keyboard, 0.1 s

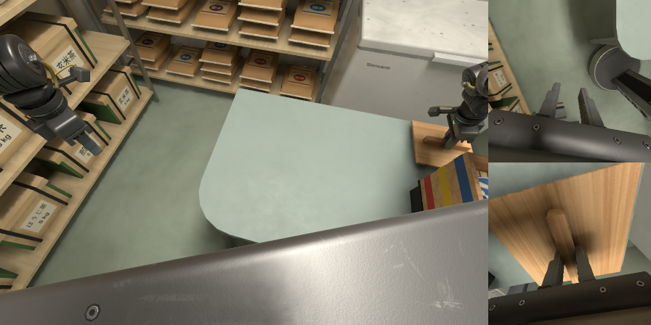R 701 645 440, 25 97 -6, 25 0 97, 20. L -350 426 286, 1 100 0, 77 0 -63, 31. Camera 687, 0 87 49, 100 0 0

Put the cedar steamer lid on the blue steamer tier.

R> r7 x11
